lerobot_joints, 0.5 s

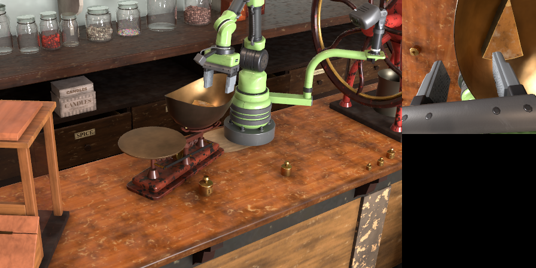R joints 22 1 124 -16 57 -15, 213 -88 261, 10 -5 -99, -37 -93 1, 62. Camera 1767 87 890, -88 -13 -45, -15 99 2
{"j1.pos": 22.0, "j2.pos": 1.4, "j3.pos": 123.6, "j4.pos": -16.0, "j5.pos": 56.8, "j6.pos": -15.0, "grip.pos": 66}

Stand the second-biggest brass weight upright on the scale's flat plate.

{"j1.pos": -9.0, "j2.pos": 11.4, "j3.pos": 126.3, "j4.pos": -14.5, "j5.pos": 45.7, "j6.pos": 11.7, "grip.pos": 63}
